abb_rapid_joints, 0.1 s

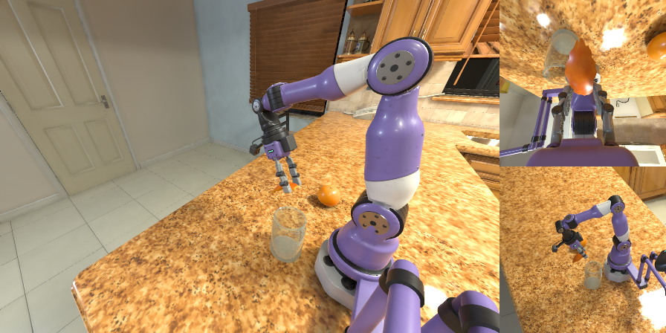R joints 9 6 107 3 97 -4, 180 -29 178, -50 8 -86, -14 -99 -2, 34. Camera 53 327 433, 51 -70 -49, -81 -59 0
MoveAbsJ [8.8,5.9,107.5,2.7,97.0,-4.0], vmax, fine, tool0;
g_MoveTo 33.8;

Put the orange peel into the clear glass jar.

MoveAbsJ [0.2,4.1,108.5,8.5,105.7,-6.4], vmax, fine, tool0;
g_MoveTo 31.8;
